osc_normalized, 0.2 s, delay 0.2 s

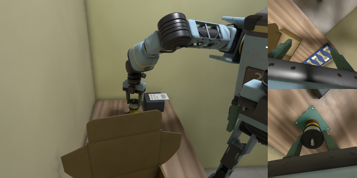R 339 -528 110, 0 0 -100, -52 85 0, 55. L 429 51 336, 0 1 -100, 0 100 1, 110. Camera 813 119 602, -53 -72 -45, -81 59 1

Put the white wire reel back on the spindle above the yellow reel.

[0.000, 0.000, 0.000, 0.000, 0.000, 0.000, -0.30, 0.000, 0.000, 0.000, 0.000, 0.000, 0.000, -1.00]
